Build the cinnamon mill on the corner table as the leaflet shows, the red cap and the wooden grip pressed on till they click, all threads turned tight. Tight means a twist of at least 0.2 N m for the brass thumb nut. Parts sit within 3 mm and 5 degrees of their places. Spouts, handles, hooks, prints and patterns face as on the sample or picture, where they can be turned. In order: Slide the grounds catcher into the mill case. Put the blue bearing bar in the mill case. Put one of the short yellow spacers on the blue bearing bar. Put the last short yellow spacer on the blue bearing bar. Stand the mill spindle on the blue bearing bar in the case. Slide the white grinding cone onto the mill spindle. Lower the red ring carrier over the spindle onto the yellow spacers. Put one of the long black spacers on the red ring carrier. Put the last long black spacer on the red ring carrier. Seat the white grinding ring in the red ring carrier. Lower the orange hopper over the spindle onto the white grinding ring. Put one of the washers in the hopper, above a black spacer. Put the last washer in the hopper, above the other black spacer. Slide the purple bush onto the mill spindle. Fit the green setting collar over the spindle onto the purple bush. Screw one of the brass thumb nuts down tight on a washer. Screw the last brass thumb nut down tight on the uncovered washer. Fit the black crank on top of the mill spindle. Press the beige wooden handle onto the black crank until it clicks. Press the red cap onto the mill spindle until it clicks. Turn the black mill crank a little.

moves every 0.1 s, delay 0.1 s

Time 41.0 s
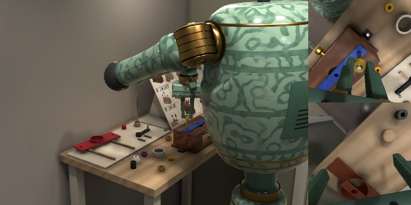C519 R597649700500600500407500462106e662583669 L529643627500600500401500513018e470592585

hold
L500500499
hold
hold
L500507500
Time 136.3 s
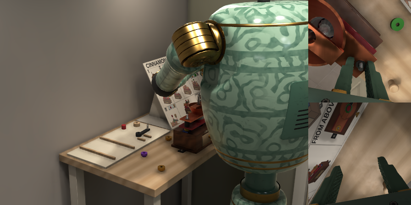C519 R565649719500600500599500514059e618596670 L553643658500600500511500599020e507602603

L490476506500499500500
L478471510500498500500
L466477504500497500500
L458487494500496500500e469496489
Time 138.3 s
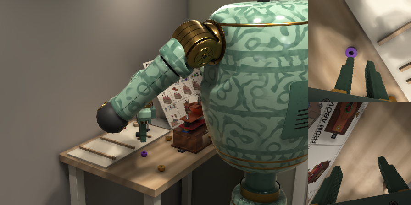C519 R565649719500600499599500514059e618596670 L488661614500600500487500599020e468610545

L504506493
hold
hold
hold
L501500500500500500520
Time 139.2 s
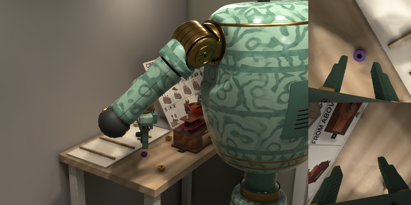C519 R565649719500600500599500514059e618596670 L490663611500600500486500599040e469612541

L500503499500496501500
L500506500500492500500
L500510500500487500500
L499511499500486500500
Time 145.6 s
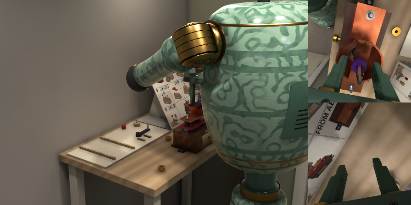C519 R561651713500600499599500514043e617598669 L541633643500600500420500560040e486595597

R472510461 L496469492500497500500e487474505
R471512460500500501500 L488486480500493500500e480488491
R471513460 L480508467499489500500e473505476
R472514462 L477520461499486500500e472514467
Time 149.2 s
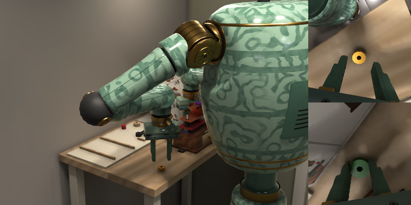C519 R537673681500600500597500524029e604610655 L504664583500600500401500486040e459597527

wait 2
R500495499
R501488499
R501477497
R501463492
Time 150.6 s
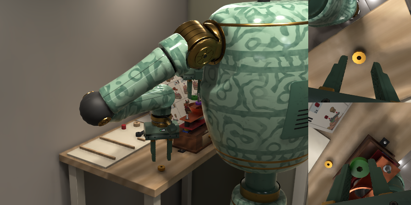C519 R539634662499600501597501524029e609598667 L504664583500600500401500486040e459597527

R505463464
R506467463
R505478469
R503495479
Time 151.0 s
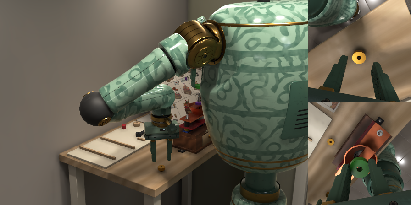C519 R541617646499600501597500523029e605583673 L504664583500600500401500486040e459597527

R501504489
hold
hold
hold
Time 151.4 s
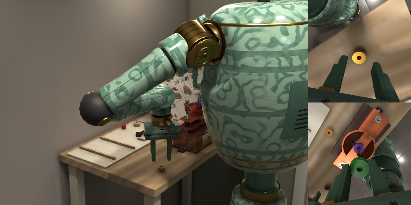C519 R541617640500600500597500523029e603581673 L504664583500600500401500486040e459597527

hold
hold
R501500500
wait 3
R500502503500501500500
R499505505e502509498
R499506505500501500500
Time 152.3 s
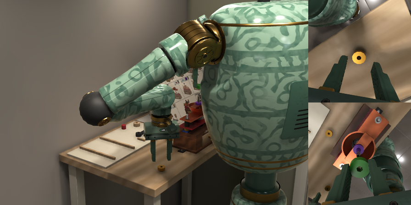C519 R541618641500600500598500522029e603581673 L504664583500600500401500486040e459597527

R499507504500502500500
R499509502
R500510500
R500508500
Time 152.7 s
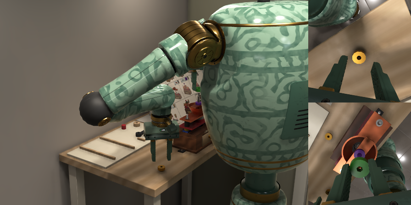C519 R541621643500600500598500520029e604585672 L504664583500600500401500486040e459598527

R500506500
R500508499
R500510499
R501508500
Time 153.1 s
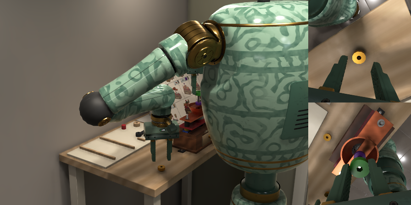C519 R541625643500600500598500520029e604588670 L504664583500600500401500486040e459598527

R501505500
R500502500
hold
hold
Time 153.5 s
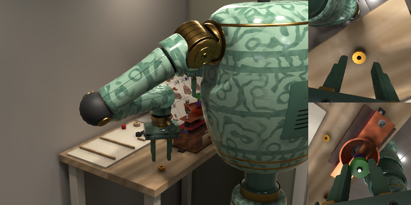C519 R541627643500600500598500520029e605591670 L504664583500600500401500486040e459598527

R500507500500504501500 L500505500
R500513500500508501500 L501511500
R501512500500509500500e503511495 L501514500
R501508499500508500500 L500515500
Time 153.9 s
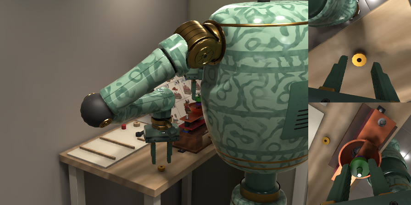C519 R541631643500600500599500513029e606593669 L504667583500600500401500486040e460599527

R500504499500505500500 L500514500
L501510500
L501505500
hold
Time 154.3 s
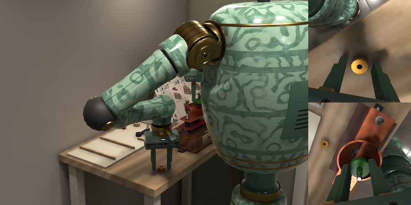C519 R541632643500600500600500507029e606595668 L504672583500600500401500486040e461601527

hold
hold
R500501500500500500517 L500500499500500501460
hold
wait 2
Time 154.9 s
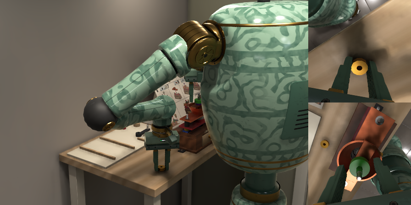C519 R541633643500600500600500506046e606595668 L504673583499600500401499486024e462601527

R500495500 L500499500
R501487500
R503478503500498500500 L501495501
R507469508500496500500 L502488503
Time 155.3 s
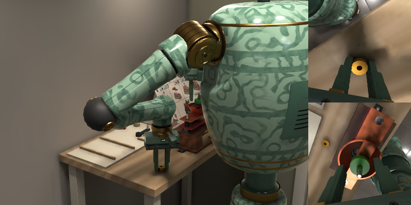C519 R541630643500600500600500507046e606593669 L504672583500600500401499486024e462601527

R516473517500493500500e515480513 L506479511
R527489529500489500500e531498509 L512470522
R533504537500487499500e541512504 L518465531500500500500
R534513539500487499500e543512501 L520465535
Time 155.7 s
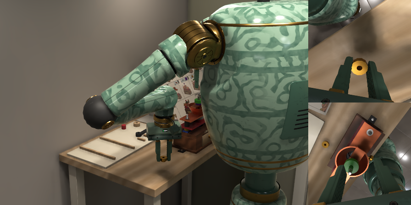C519 R548620650499600500598501518046e613586674 L507664588500600500401500486024e461602533

R533516537500487499500e544510499 L520466536
R532517536501487499500e539514494 L520467536
R532517536501487500500 L520467537
R532518536500487500500 L521467537
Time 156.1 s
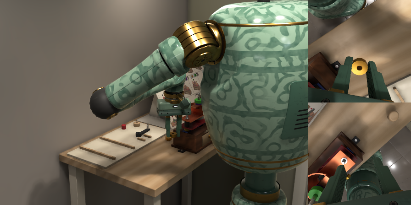C519 R563627667500600500593500537046e632592673 L516648604499600500401499486024e463602556

R532518537500487499500 L521468537
R532518536501487499500 L521470536
R532518536501487500500e520517484 L518477531e514485536
R532519536500488500500e515517484 L512488522
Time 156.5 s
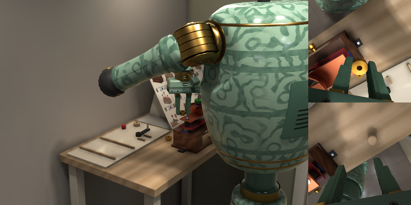C519 R577635684500600499583500555046e645599667 L525634621499600500401499486024e467592580

R530520534500488499500 L507496513
R528521532501487499500
R523519526501489500500
R515516517501493500500
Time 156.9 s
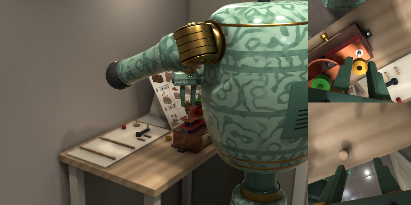C519 R591644699500600499571501570046e650605661 L529631628499600500401499486024e471590587

R506510508501496500500
R501504502
hold
hold
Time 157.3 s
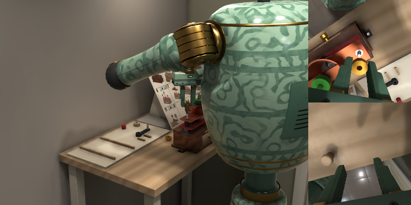C519 R596649704500600500566500575046e651607659 L529631627499600500401499486024e471591587

hold
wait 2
R499499500
hold
hold
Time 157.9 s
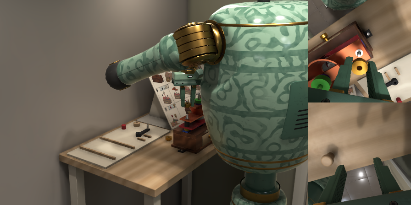C519 R596649704500600500566500575046e651607659 L529631627499600500401499486024e471591587

hold
L501507499
L501515499
L500515499
L500512499
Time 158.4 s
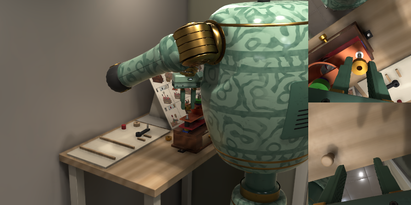C519 R595649704500600500566500575046e650607659 L529634627500600500401499486024e472593585

L500510500
L500509500
L500507499
L500506499
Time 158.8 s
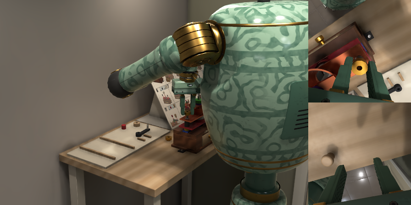C519 R595649704500600500566500575046e650607659 L529639627500600500401499486024e473597583

L500503500
hold
hold
hold
L500501500500503500500e502505497
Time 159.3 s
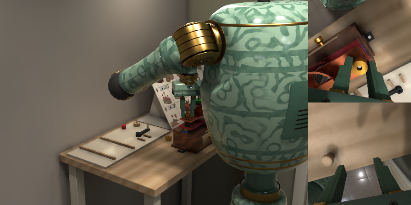C519 R596649704500600500566500575046e650607659 L529641627500600500401500486024e473598583

L500501500500522500500e504509496
L500501500500542500500
L500501500500550500500e506511495
L500501500500552500500
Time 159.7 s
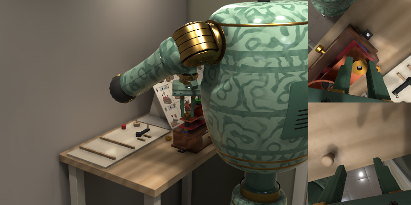C519 R595649704500600500566500575046e650607659 L529641627500600500402500518023e474600582

R500500499 L501501500500553500500e508513495
L501501499500553500500e505509497
L501501499500553500500
L501501499500552500500e501501499
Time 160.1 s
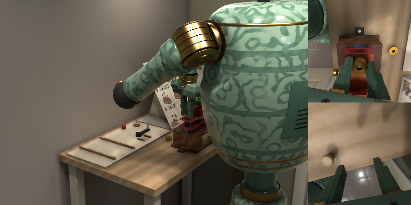C519 R595649704500600500566500575046e650607659 L529641627500600500445500583023e477605580

L501501499500552499500
L501501499500552500500e500501500
L501501499500553500500
L501501499500553500500e500500500
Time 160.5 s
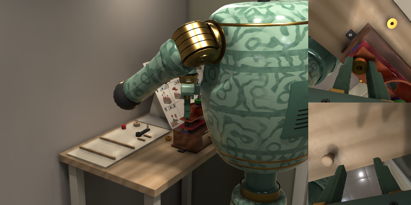C519 R595649704500600500566500575046e650607659 L529641628500600500520500598023e477605580

L501501498500553500500
L501501498499552500500e500500500
L501501498499552500500
L501501498500553500500e500500500
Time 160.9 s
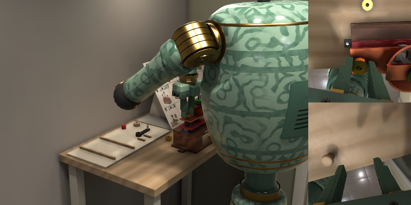C519 R595649704500600500566500575046e650607659 L529641628500600500585500553023e477605580

L501501498500553500500
L500501498499553500500e500499500
L500501498499553500500
L500501498499552500500e499499500
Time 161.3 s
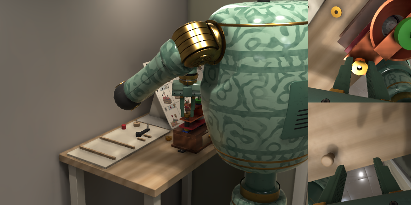C519 R595649704500600500566500575046e650607659 L529641628500600500597500476023e477605580

L500501498500552500500
L500501498500552500500
L499501498499553501500
L499501498500552501500
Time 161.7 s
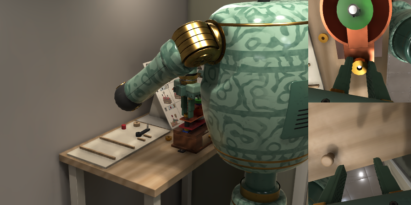C519 R596649704500600500566500575046e650607659 L529641628500600500551500414023e478607579

L499501498500547500500
L499501498500543500500e514516494
L499501499500534500500e521522492
L499501499500517500500
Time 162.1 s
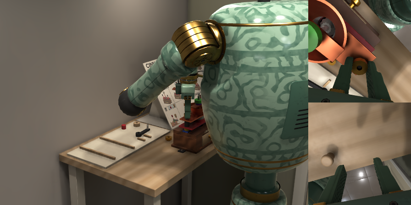C519 R596649704500600500566500575046e651607659 L529641627500600500475500403023e484614577

hold
hold
hold
L499501499500500500510
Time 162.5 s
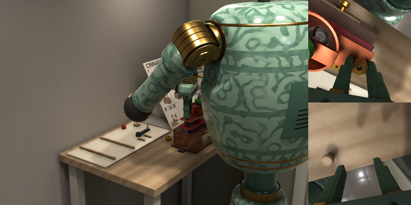C519 R596649704500600500566500575046e650607659 L529641627500600500467500406023e485614577

L499501499500500500508
hold
hold
L501499499500490500500
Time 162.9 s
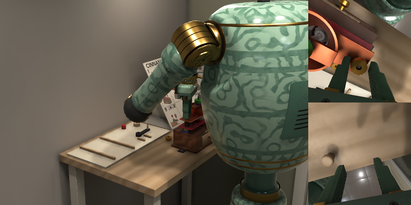C519 R595649704500600500566500575046e650607659 L529641627500600500467500406031e485615576

L501499499500468501500e488487505
L500500500500451501500e481479508
L499500500500446500500
L500499500500446499500
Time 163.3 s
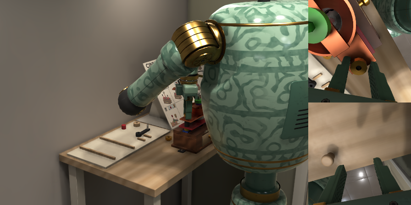C519 R595649704500600500566500575046e650607659 L529642627499600500520500402031e481609579

L500499500500446499500e491489504
L500499500500446500500
L500500499500446500500e493490504
R500499500 L500500499500446500500
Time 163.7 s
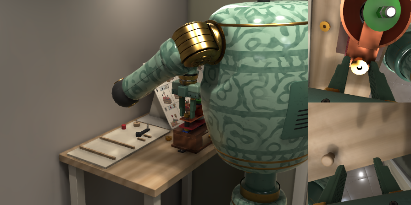C519 R595649704500600500566500575046e650607659 L529641627500600500586500449031e476603581

L500499500500446500500e494490503
L500499500500446500500
L501500499500445500500
L501499499500446500500e496491504
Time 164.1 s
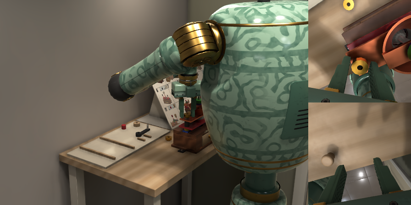C519 R595649704500600500566500575046e650607659 L529642627500600500595500530031e473599582

L500499500500446500500
L500500500500445500500
L500500500500446500500e497491503
L500499499499446500500
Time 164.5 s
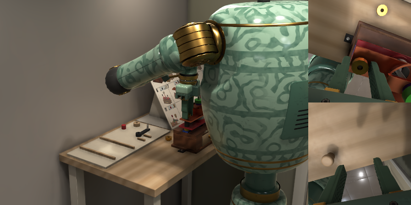C519 R595649704500600500566500575046e650607659 L529642627500600500541500591031e471594584

L500499499499446500500
L500500500500446500500e498492503
L500500500500446500500
L500499499500446500500
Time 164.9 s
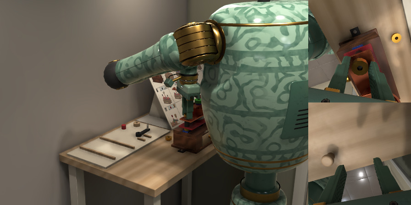C519 R595649704500600500566500575046e650607659 L529642627500600500460500592031e470590585

L500499500500446500500e498492503
L500499500500446500500
L501500499500446500500
L501500500500446500500e499493503
